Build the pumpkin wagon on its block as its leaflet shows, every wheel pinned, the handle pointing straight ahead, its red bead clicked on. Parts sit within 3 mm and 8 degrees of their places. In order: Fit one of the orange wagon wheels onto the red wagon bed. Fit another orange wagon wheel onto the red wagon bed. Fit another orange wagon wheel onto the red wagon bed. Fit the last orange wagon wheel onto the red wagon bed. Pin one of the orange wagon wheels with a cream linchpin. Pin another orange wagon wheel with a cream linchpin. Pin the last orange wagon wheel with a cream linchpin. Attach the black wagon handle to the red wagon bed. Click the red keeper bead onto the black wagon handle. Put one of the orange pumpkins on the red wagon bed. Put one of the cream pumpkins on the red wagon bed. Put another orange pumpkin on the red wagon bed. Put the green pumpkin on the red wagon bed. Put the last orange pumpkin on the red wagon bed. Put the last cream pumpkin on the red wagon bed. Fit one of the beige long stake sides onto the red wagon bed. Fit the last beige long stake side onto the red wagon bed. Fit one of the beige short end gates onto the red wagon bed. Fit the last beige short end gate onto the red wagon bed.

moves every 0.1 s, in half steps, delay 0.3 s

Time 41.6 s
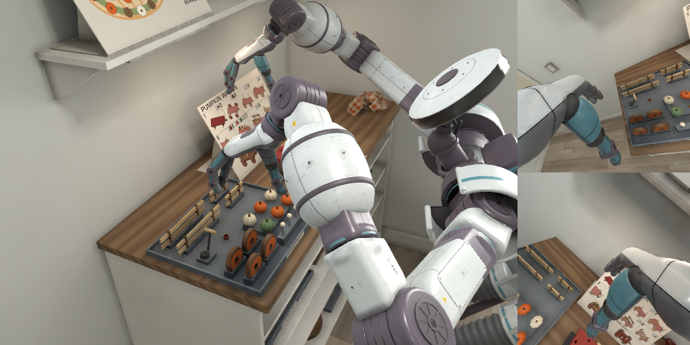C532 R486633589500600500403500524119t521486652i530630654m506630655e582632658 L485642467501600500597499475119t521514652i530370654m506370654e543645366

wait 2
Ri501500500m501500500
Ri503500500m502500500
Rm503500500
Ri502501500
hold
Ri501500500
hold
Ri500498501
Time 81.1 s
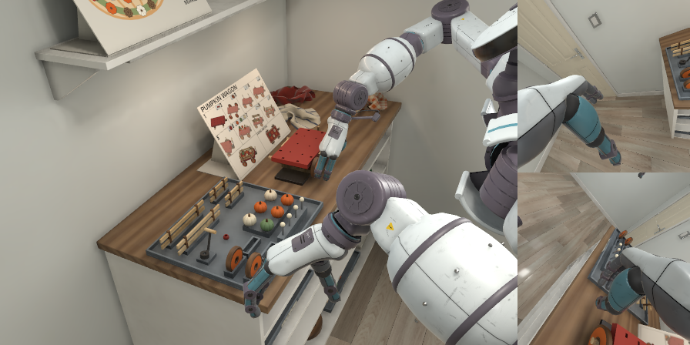C532 R542697564482597519449507414025t521535654i533580655m509581654e651603637 L505657396500600500600500508119t521514652i530370654m506370654e600632309

R464494421494538499500
R461494422494538499500
R459498423494538499500
R455496425494538499500
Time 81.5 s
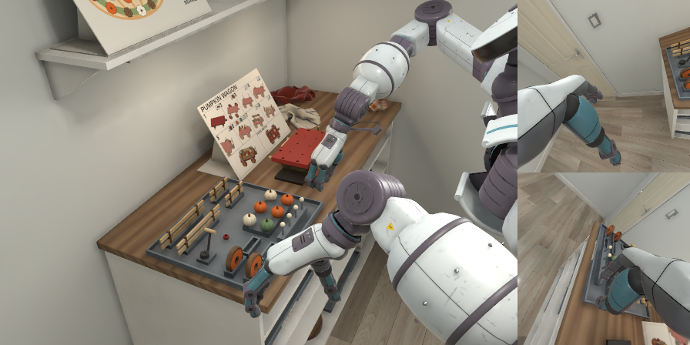C532 R536696547490598518428506430025t521535654i533580655m509581654e636603635 L505656397500600500600500508119t521514652i530370654m506370654e600632310

R453496429494538499500e405518458
R451498430494538499500e405514454
R448498431495538502500e406516447
R447500432495538502500e407520444
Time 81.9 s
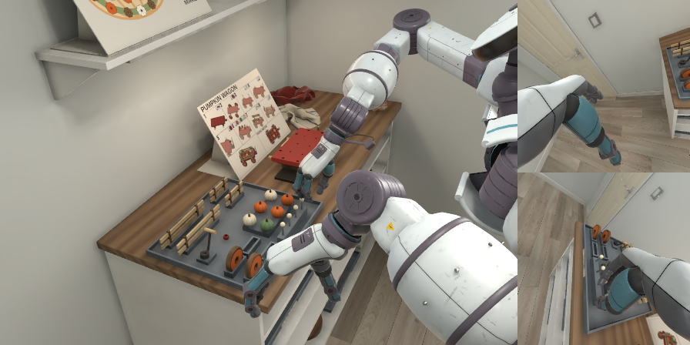C532 R528695531496599516412504452025t521535654i533580655m509581654e617607629 L505657396500600500600500508119t521514652i530370654m506370654e600632309

R443496435495536502500e412516439
R441500439493536501500e417520438
R438496441495538502500e421516435
R440500442495538502500e425518432
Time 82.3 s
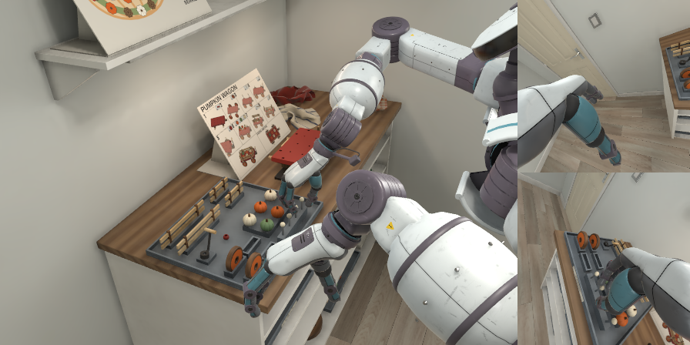C532 R517694517500599512403503478025t521535654i533580655m509581654e598610618 L505657396500600500600500508119t521514652i530370654m506370654e600631309

R437498443495538502500e427516427
R435498447496538503500e431516424
R433500450496538503500e437516425
R431500451495536504500e441516423
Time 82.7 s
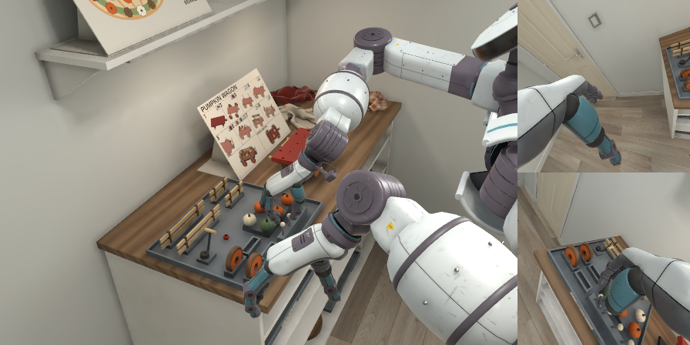C532 R504694504502600507400502505025t521535654i533580655m509581654e581613604 L505657397500600500600500508119t521514652i530370654m506370654e600631309

R426498451495536504500e443516417
R425502453495536504500e448518417
R423502456497528505500e455514421
R429506464500516504500e462514429
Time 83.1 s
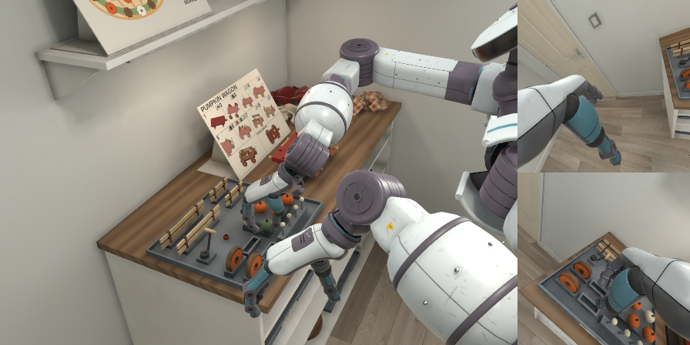C532 R490693494502600502405501531025t521535654i533580655m509581654e567616588 L505657396500600500600500508119t521514652i530370654m506370654e600631309

R444508474501508503500e474516449
R463510485e486528470
R482508495e495524488
hold
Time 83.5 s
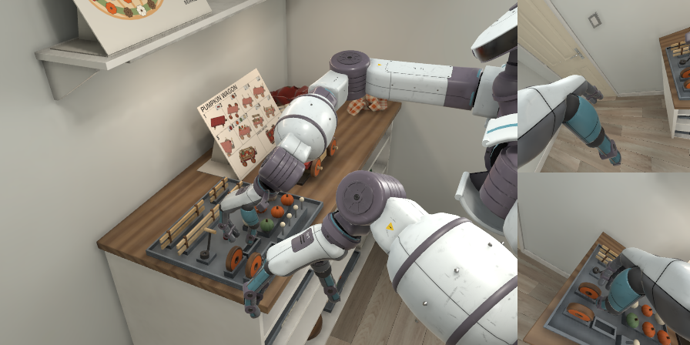C532 R474694485500600501412500548025t521535654i533580655m509581654e558620572 L505657396500600500600500508119t521514652i530370654m506370654e600631309

R499500502
hold
hold
hold
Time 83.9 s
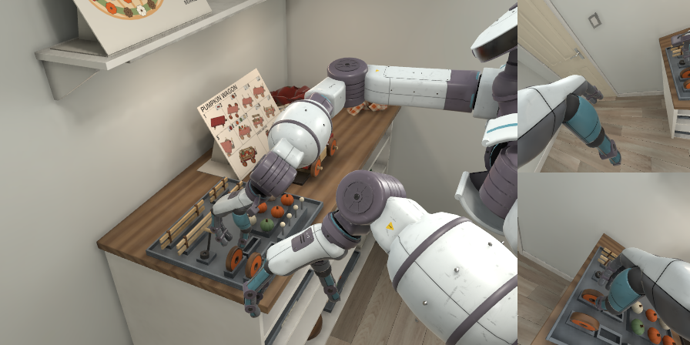C532 R471695483500600501412499548025t521535654i533580655m509581654e556624568 L505657397500600500600500508119t521514652i530370654m506370654e600631309

R495518502e502532501
R492534503498500499500t500503499i500498500m500499500e504562502
R494544504t500506499i500495500m500496500e506576501
R498536504t500506500i500495500e506568501
R500522500i500495500m500496500e504542500
